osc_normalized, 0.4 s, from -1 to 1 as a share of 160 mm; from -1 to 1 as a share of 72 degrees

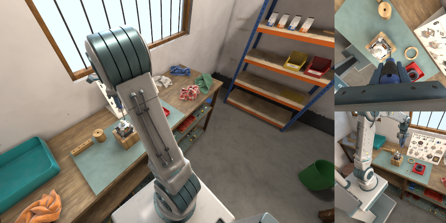R 550 -35 295, 0 0 -100, 89 -46 0, 31. Base. Camera -15 100 781, 53 -43 -73, -63 -77 0

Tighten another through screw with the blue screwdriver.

[0.002, -0.003, 0.051, 0.003, -0.002, -0.154, 0.61, 0.000, 0.000, 0.000]
